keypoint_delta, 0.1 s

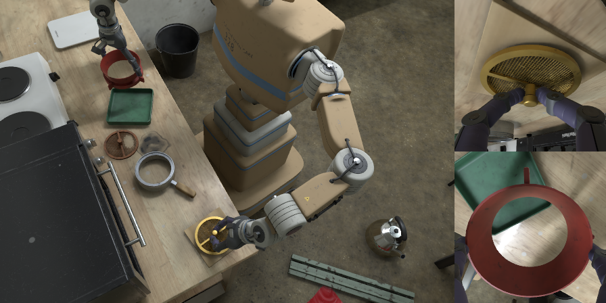R -314 881 833, 0 100 0, -87 0 49, 124, tips 0 -74 146, 0 67 146. L 14 990 296, -52 83 21, -36 0 -93, 10, tips 0 14 146, 0 -13 147. Base. Camera 1823, 4 87 50, 100 -5 0

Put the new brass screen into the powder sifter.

R500500500487499508513499493t500536507i500449499 L494469506502500509495500490t500496498i500507496 B500500500
